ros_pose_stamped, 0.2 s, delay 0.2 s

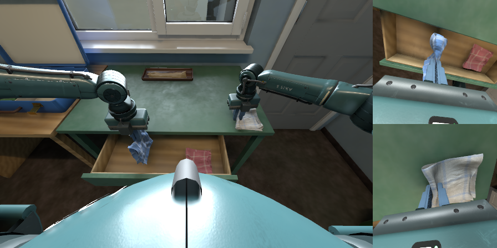R 523 -235 764, 0 -8 -100, 2 -100 8, 15. L 372 174 816, -1 0 -100, 2 -100 0, 3. Base. Head 0 50. Camera 106 0 1208, 65 0 -76, 0 -100 0
right_pose: {position: {x: 0.5228, y: -0.2349, z: 0.7636}, orientation: {x: 0.999, y: 0.011, z: -0.001, w: 0.038}}
right_gripper: {position: 0.0155}
left_pose: {position: {x: 0.3725, y: 0.1745, z: 0.8165}, orientation: {x: -1.000, y: -0.011, z: 0.005, w: 0.001}}
left_gripper: {position: 0.0028}
base: {forward: 0.0000, left: 0.0000, turn_left: 0.000}
head: {pan: 0.001, tilt: 0.869}

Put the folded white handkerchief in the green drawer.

right_pose: {position: {x: 0.5225, y: -0.2361, z: 0.7617}, orientation: {x: 0.999, y: 0.011, z: 0.000, w: 0.040}}
right_gripper: {position: 0.0072}
left_pose: {position: {x: 0.3730, y: 0.1760, z: 0.7651}, orientation: {x: -1.000, y: -0.011, z: 0.004, w: 0.001}}
left_gripper: {position: 0.0033}
